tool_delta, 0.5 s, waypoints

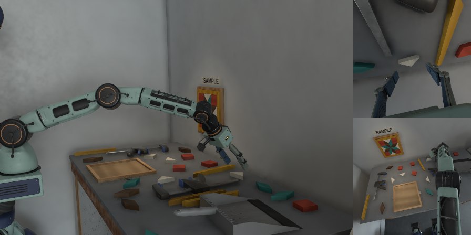R 227 406 1464, 48 80 35, -58 -1 82, 89. Base. Camera 472, 0 14 99, 100 3 0

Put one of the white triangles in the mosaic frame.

R520495523500500499500 B500500500
